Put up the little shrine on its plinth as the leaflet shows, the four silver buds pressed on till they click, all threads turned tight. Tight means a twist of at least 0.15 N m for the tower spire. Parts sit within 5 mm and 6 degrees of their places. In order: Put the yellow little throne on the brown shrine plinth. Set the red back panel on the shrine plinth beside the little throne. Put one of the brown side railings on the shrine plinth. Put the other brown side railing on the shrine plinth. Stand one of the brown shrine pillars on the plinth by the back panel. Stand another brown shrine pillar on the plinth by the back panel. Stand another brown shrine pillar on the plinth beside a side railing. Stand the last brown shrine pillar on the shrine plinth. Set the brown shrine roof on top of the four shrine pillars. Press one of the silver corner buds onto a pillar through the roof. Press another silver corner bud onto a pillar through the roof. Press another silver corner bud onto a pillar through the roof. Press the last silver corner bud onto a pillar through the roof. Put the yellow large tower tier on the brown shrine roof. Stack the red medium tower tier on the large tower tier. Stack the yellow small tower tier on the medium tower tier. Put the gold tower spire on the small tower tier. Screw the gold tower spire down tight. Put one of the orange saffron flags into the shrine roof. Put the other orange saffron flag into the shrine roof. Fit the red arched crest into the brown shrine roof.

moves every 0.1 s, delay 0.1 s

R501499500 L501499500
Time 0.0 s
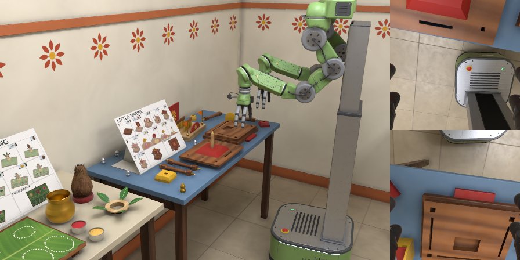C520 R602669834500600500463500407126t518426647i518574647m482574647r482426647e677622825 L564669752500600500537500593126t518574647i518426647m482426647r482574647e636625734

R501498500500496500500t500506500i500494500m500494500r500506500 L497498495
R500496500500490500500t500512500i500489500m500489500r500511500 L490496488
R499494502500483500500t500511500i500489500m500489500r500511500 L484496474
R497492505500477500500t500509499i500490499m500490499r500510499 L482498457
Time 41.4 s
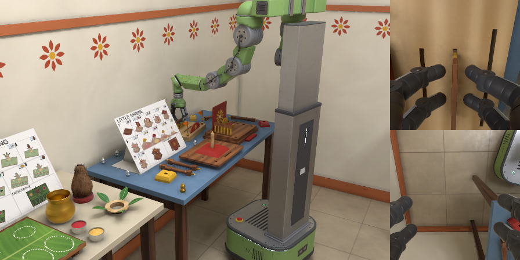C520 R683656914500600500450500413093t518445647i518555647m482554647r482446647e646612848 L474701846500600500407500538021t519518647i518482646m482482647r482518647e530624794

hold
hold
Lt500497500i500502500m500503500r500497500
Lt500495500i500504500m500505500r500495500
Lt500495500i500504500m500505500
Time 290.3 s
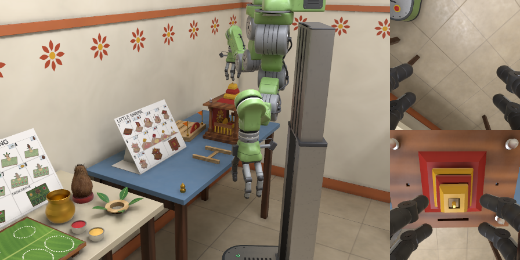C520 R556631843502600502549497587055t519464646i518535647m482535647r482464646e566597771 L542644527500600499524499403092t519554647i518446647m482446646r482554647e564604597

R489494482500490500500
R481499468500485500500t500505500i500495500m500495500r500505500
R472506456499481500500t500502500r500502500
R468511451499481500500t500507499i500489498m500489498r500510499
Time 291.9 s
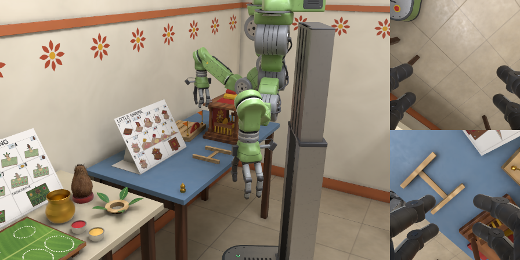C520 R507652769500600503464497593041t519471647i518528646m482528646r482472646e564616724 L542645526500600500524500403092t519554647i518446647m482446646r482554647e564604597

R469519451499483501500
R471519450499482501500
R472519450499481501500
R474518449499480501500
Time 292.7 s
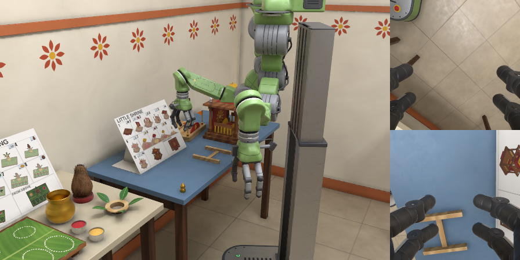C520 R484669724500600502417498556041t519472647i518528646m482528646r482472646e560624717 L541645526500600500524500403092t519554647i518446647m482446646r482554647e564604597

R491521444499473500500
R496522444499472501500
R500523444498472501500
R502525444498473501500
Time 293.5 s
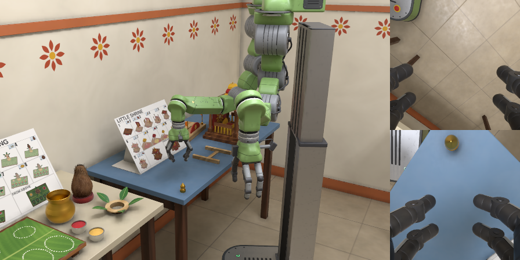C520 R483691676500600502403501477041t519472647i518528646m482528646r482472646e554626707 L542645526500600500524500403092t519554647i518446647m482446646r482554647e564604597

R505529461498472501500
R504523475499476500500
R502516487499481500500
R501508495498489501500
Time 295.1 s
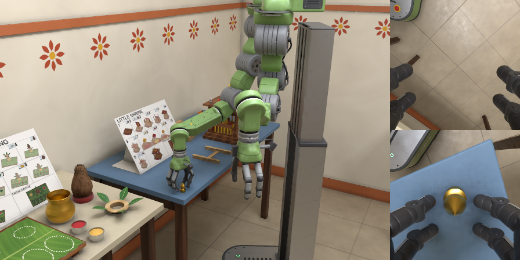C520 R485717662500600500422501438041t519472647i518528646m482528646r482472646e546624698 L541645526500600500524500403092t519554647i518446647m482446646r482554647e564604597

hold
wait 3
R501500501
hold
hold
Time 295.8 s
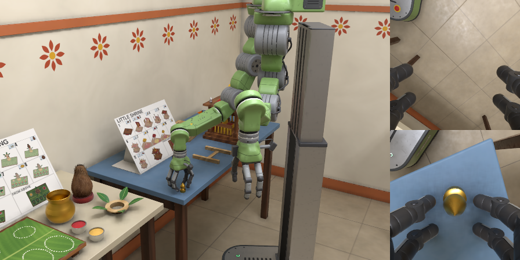C520 R485717662500600500422500438041t519472647i518528646m482528646r482472646e546624698 L542645526500600500524500403092t519554647i518446647m482446646r482554647e564604597

hold
Rt500507499i500495500m500495500r500505500
Rt500512499i500489500m500489500r500510500
Rt500513499i500489500m500489500r500511500
Rt500511500i500489500m500489500r500511500
Rt500502500i500496499m500496499r500504499
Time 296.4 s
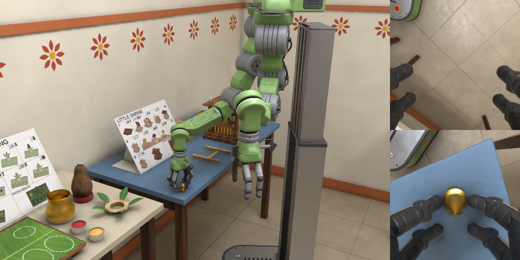C520 R485717662500600500422500438022t519482646i518520646m482520646r482480646e546624698 L542645526500600500524500403092t519554647i518446647m482446646r482554647e564604597

Rt500503498i500493497m500495497r500505497
R501495503t500508497i500489496m500492497r500508497
R501487505i500488497m500491498r500509498
R502481514500496500500t500509497i500488496m500492498r500508498
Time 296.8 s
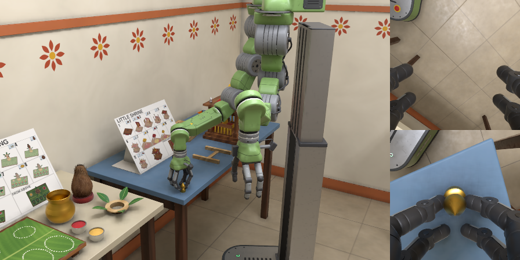C520 R485716662500600500422500438017t519484646i518517646m482512644r482487644e546624698 L542645526500600500524500403092t519554647i518446647m482446646r482554647e564604597

R504479528500488500500t500510496i500486495m500494498r500506498
R507478541500481500500t500511496i500485494m500495498r500505498
R511479550500475500500t500512496i500483494m500494498r500506498
R513479556500473500500i500482493m500493497r500507497
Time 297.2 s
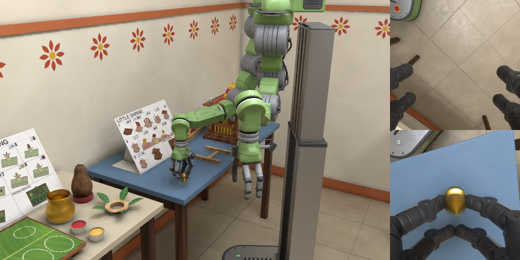C520 R486707673500600500433500426015t519485646i518517646m482507643r482493643e554627705 L542645526500600500524500403092t519554647i518446647m482446646r482554647e564604597

R515479557501475500500t500513495i500480492m500492496r500508496
R517479556501477500500t500515494i500478491m500490495r500510495
R519479555501478499500i500477490m500489495r500511495
R520478556501479499500t500516493i500476489m500488494r500512494
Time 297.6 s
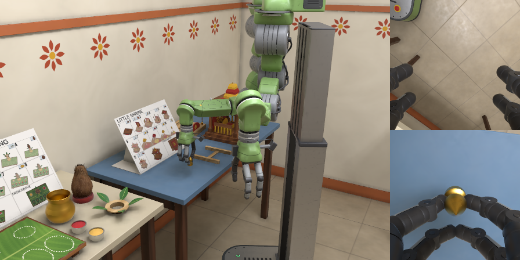C520 R492698697499600499465499407015t519486647i518516647m482506643r482494643e567628713 L542645526500600500524500403092t519554647i518446647m482446646r482554647e564604597

R521477555501480500500t500517493i500475489m500487494r500513494
R522477555501480500500t499518492i500473488m500486493r500514493
R524477554502480499500t499519491i500472487m500485492r500515492
R524476553502481499500t500519491i500471486m500483491r500517491
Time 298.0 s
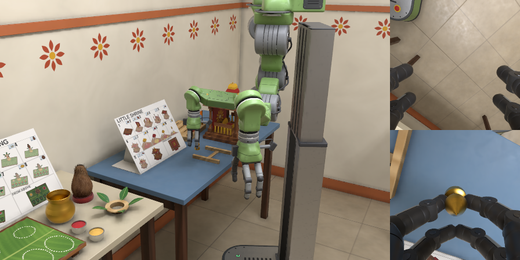C520 R500688721499600498495498400014t519486647i518516647m482505643r482495643e578627715 L542645526500600500524500403092t519554647i518446647m482446646r482554647e564604597

R525475552501481499500t500520490i500470485m500482490
R526475551501481499500m500483491
R526475551501482499500t500519491i500471486
R526474551501482499500
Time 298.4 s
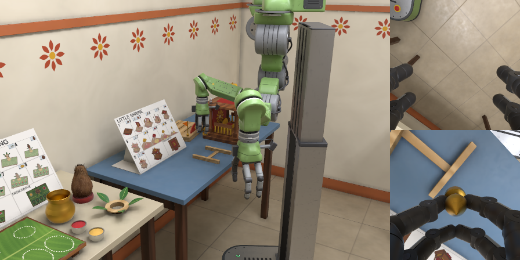C520 R511677743499600499523499403014t518487646i518516647m482505643r482495643e580624712 L542645526500600500524500403092t519554647i518446647m482446646r482554647e564604597

R527473551501481499500
R527473550501481499500
R527473550501482499500m500484492r500516492
R527472550501482499500
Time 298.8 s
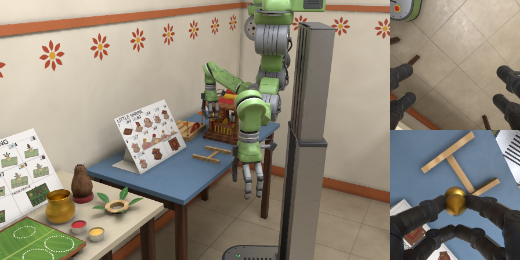C520 R522666765499600499549499413014t518487646i518516647m482505643r482495643e576620714 L542645526500600500524500403092t519554647i518446647m482446646r482554647e564604597

R528471549501481499500
R528471549501481499500t500518492i499472487r500515492
R527470550501480499500i499472487m500485492
R527470550501480499500i499473487
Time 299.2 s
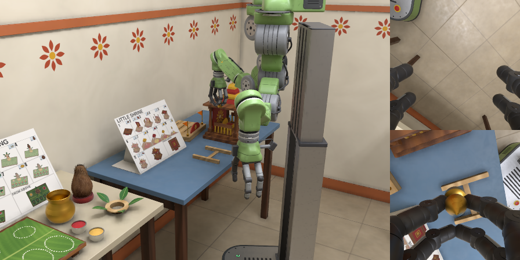C520 R533653786499600499571500429014t518487646i518516647m482505643r482495643e570612723 L542645526500600500524500403092t519554647i518446647m482446646r482554647e564604597

R527471549501479500500i499473487
R526470550501478500500
R525470550501478499500
R525471550501476499500t500517493i499473488m500486493r500514493
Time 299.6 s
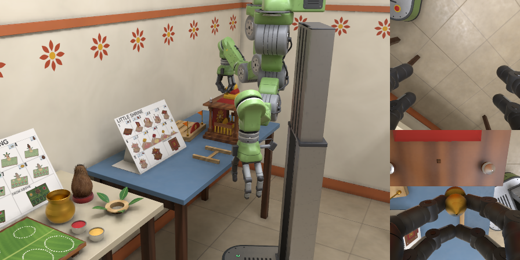C520 R544641808499600499589500455014t518487646i518516647m482505643r482495643e567600738 L542645526500600500524500403092t519554647i518446647m482446646r482554647e564604597

R524472550501473500500i499473488
R521475548501476500500i499474488e502468540 Le500501500
R517480545501483500500i499474488m500487493r500513493e502473538
R512492533502490500500t501516493i499475489m500488494r500512494e502487528
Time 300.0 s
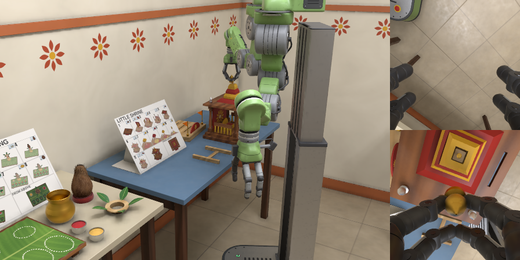C520 R553629829500600498599500490014t518486647i518516647m482505643r482495643e567586757 L542645527500600500524500403092t519554647i518446647m482446646r482554647e564604597

R506507516i498476489e501502511
R502512504i498476490m500489495r500511495
Rt500515494i498477490
R500500499501500500500i498477490
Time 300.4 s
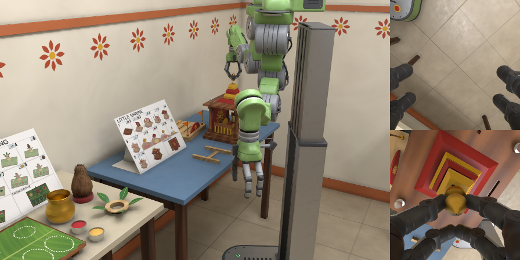C520 R556631839500600499600500499014t519486647i518516647m482505643r482494643e567584764 L542644527500600499524499403092t519554647i518446647m482446646r482554647e564604597

Ri498477490m500490495r500510495
Rt500514494i498478490
R501501499501500499500i498478490m500491495r500509495
R500504498501500498500i498479491m500491496r500509496
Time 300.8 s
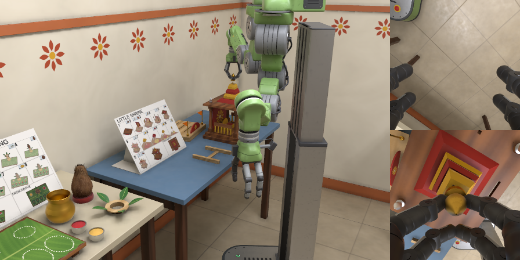C520 R556631838500600500600500499014t519486647i518516647m482506643r482494643e567585764 L542645527500600500524500403092t519554647i518446647m482446646r482554647e564604597

R499506498501499498500t500513494i498479491
R500505498t500514494i498478491
R501504498i498478490
R501505499i498478490m500490495
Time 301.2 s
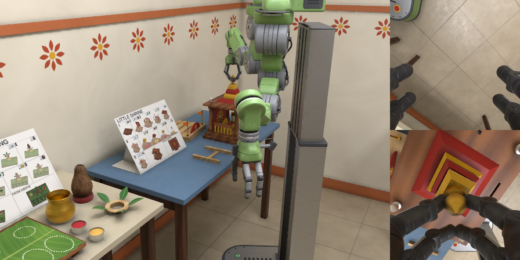C520 R556633838502600501600498500014t519486647i518516647m482506643r482494643e567586763 L542645527500600500524499403092t519554647i518446647m482446646r482554647e564604597

R501504500i498478490
Ri498478490
Ri498478490r500510495
Ri498478490
Ri498478490
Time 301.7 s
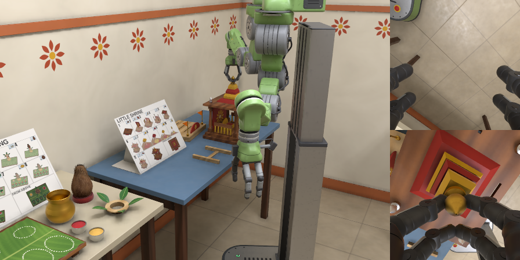C520 R556635838502600501600498500014t519486647i518516647m482506643r482494643e567587763 L542645526500600500524500403092t519554647i518446647m482446646r482554647e564604597

R500500500500501500500i498478490
R500500500500503500500i498478490
R499500500500510500500i498478490
R497500500500522500500i498478490
R495500502500536500500i498478490
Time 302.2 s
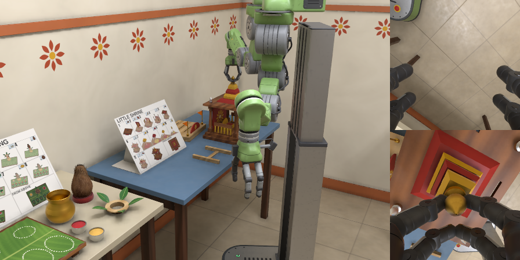C520 R556635838503600501600498493014t519486647i518516647m482506643r482494643e567588763 L542645526500600500524500403092t519554647i518446647m482446646r482554647e564604597

R494500504500549500500i498478490
R494500506500556500500i498478490
R494501507500558500500i498478490
R496501508500558500500i498478490
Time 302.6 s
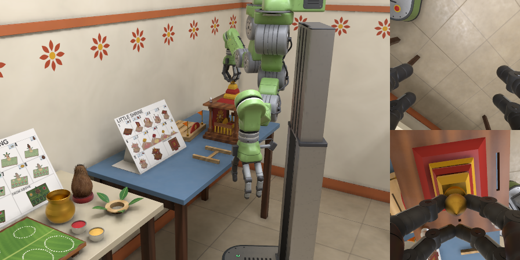C520 R553635840503600499573497432014t519486647i518516647m482506643r482494643e565590767 L542645526500600500524500403092t519554647i518446647m482446646r482554647e564604597

R498500509500558500500i498478490
R501500509500558500500i498477490
R503500509501558500500i498477490
R504500509501558500500i498477490
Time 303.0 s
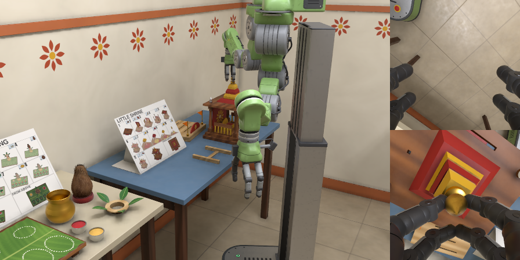C520 R552635843501600497494497400014t519486647i518516647m482506643r482494643e564592772 L542645526500600500524500403092t519554647i518446647m482446646r482554647e564604597

R506500507500558501500i498477490e504503507
R508500506500558501500i498477490e505502504
R509500505500558500500i498477490e505504503 Le500500500
R510500502500558500500i498477490
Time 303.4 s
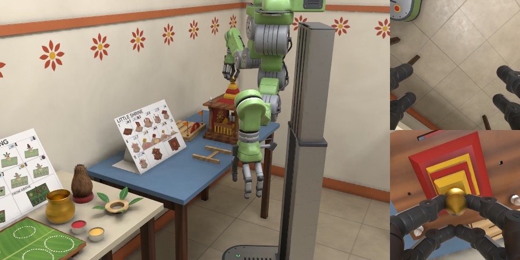C520 R554635847498600497419497441014t519486647i518516647m482506643r482494643e566594775 L542645526500600500524500403092t519554647i518446647m482446646r482554647e564604597

R510500500500558500500i498477490e505504497
R510500499500558500500i498477490e505502494
R509500496500558500500i498477490e504505494
R508500494500559500500i498477490e503507492
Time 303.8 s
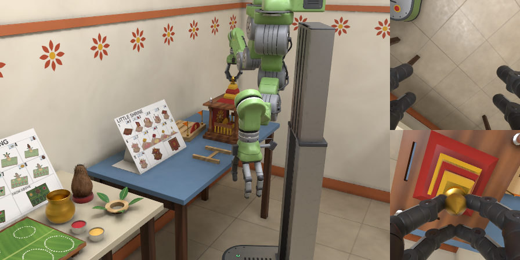C520 R558635847497600499403497525014t519486647i518516647m482506643r482494643e568595775 L542644527500600499524499403092t519554647i518446647m482446646r482554647e564604597

R507500493500558500500i498477490e502505492
R505500492500558500500i498477490
R504501491500558500500i498477490
R502500490500558500500i498477490
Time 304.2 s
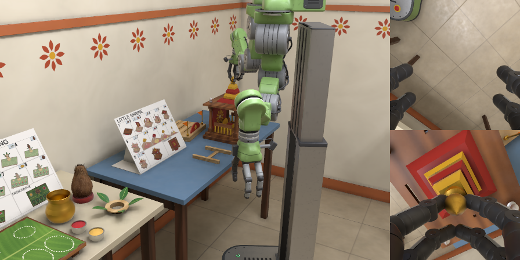C520 R561635844498600502458497590014t519486647i518516647m482506643r482494643e569598771 L542645527500600500524500403092t519554647i518446647m482446646r482554647e564604597

R499500490500558500500i498477490
R497500491500558500500i498477490
R496500492499559500500i498477490
R496500494499546500500i498477490
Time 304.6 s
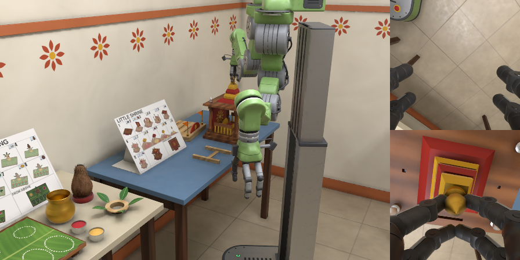C520 R560635840500600504542497591014t519486647i518516647m482506643r482494643e569603768 L542645527500600500524499403092t519554647i518446647m482446646r482554647e564604597

R498500497500522500500i498477490
Ri498477490
Ri498477490
Ri498477490
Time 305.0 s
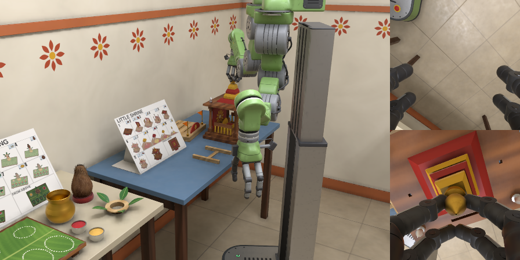C520 R559635839501600503576497565014t519486647i518516647m482506643r482494643e568602767 L542645527500600500524500403092t519554647i518446647m482446646r482554647e564604597

R501500500499499500500t500507498i499488496m500495498r500505498
R502499501498497501500t500501500i500499500m500499500r500501500
R502499503498490501500t500499500i500501500m500501500r500499500
R503499504499478500500t500499500i500502500m500502500r500498500
R504499505499464500500t500499499i500502499
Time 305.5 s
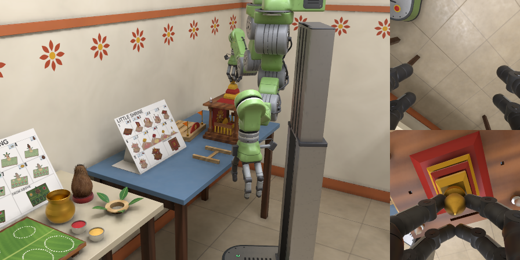C520 R559635839500600501571500571017t519484648i518517647m482507644r482493644e568600768 L542645526500600500524500403092t519554647i518446647m482446646r482554647e564604597

R504499506500452500500t500498499i500503500m500503500r500497500
R503499507500445500500t500497499i500503500m500503500r500497500
R502499508500442500500i500501500m500503500r500497500
R500499508500442501500
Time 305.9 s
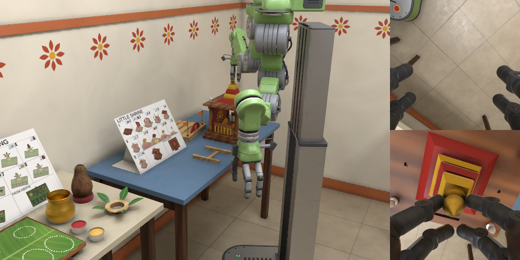C520 R561635842500600500511500599023t519481647i518520647m482509644r482490644e569597770 L542645527500600500524499403092t519554647i518446647m482446646r482554647e564604597

R498499507500442501500m500504501r500496501
R496499507501442500500t500501500i500499500m500506502r500494502
R494499506501443500500m500506502r500494502
R492500503500442500500m500505502r500495502
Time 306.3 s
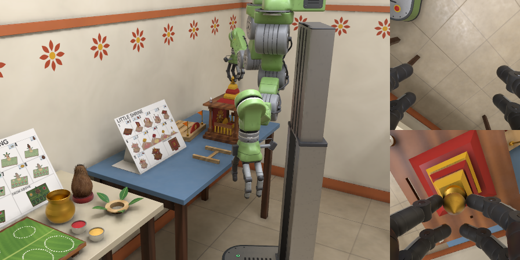C520 R560634846500600500430500572024t519480647i518520647m482514645r482486645e568592772 L542644527500600500524500403092t519554647i518446647m482446646r482554647e564604597

R492499501500442500500
R492499500500443500500
R492499498500443501500m500501500
R492499496500442501500r500499500
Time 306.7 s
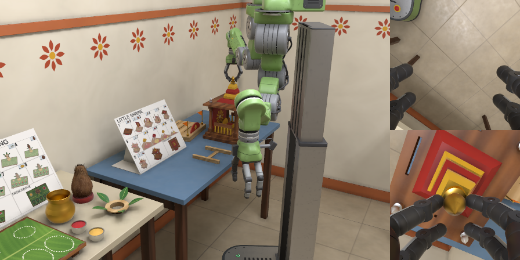C520 R556635847500600499400500493022t519481647i518519647m482518647r482482646e566588773 L542644527500600500524499403092t519554647i518446647m482446646r482554647e564604597

R493499495501442500500
R494499493501442500500
R496499492500443500500
R498499491500442500500
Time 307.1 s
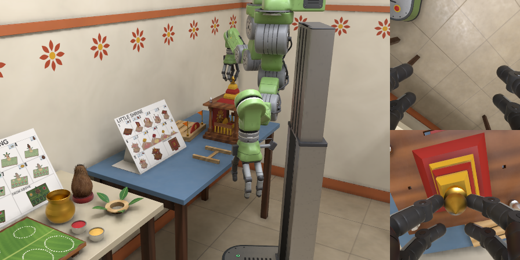C520 R553635845500600500442500419022t519481647i518519647m482519646r482481647e565585770 L542644527500600499524499403092t519554647i518446647m482446646r482554647e564604597

R499499490500442500500
R501499490500442500500
R503499491500443500500
R505500492500442500500
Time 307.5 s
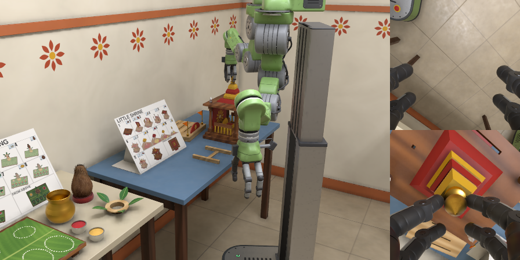C520 R552634842500600500525500403022t519481647i518519647m482519646r482481647e565582766 L542645527500600499524499403092t519554647i518446647m482446646r482554647e564604597

R507500493500442500500e503498494
R508499494500443500500e503501495
R509499496500442500500e503502497
R509500498500442500500e503499498
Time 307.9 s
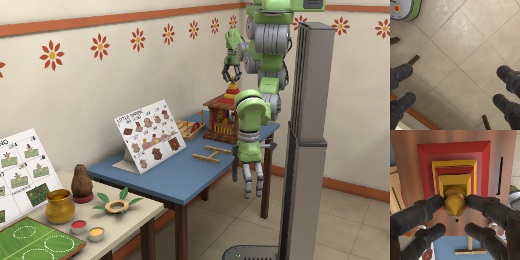C520 R554634839500600500590500457022t519481647i518519647m482519646r482481647e567581763 L542645527500600500524499403092t519554647i518446647m482446646r482554647e564604597

R509499500500442500500e503498500
R507499500500455500500e502499501
R504500500500479500500
R502499500500495500500
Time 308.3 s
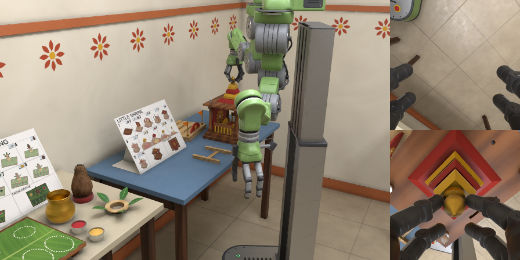C520 R558635839500600500594500535022t519481647i518519647m482519646r482481647e568581763 L542645527500600500524500403092t519554647i518446647m482446646r482554647e564604597

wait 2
R500500499500500500500
hold
R500500498
hold
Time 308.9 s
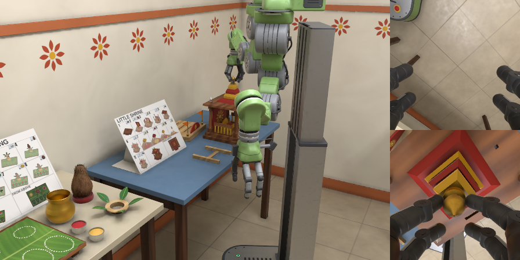C520 R558635839500600500592500539022t519481647i518519647m482519646r482481647e568581763 L542645527500600500524500403092t519554647i518446647m482446646r482554647e564604597

hold
hold
R501499499500502500500t499505500i500495500m500495500r500505500
R500499499500505500500
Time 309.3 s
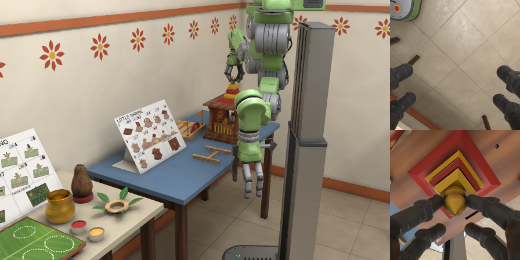C520 R558635838500600500592500539022t519481647i518519647m482519646r482481647e568581762 L542645527500600500524500403092t519554647i518446647m482446646r482554647e564604597

R499499499500516500500t500505500i500494500r500505500
R497499498500529500500t500504498i500494497m500496498r500505498
R494500499500542500500t500513494i500482492m500485493r500515493
R492500500500552500500t500521490i500472485m500475487r500525487
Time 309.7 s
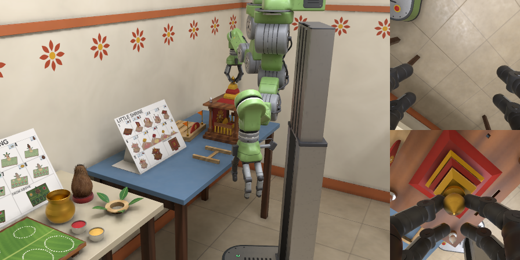C520 R557635838500600500600500508017t518483647i518516647m482513645r482488646e568582762 L542645527500600500524500403092t519554647i518446647m482446646r482554647e564604597

R492499502500556500500t500523489i500469484m500475487r500524487
R493499504500557500500t500523489i500468484r500521489
R495499505500557500500i500468483
R496500506501556500500
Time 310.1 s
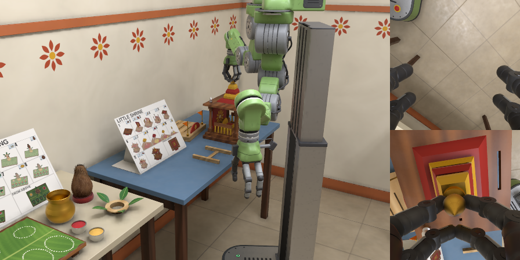C520 R553635839500600499572499431014t518485646i518515646m482505642r482495643e566586765 L542645527500600500524500403092t519554647i518446647m482446646r482554647e564604597

R497500507501556500500i500469484r500520489
R499501508500557500500
R501501508500557500500t501521490i500470485m500481490r500518490
R503501508501556500500
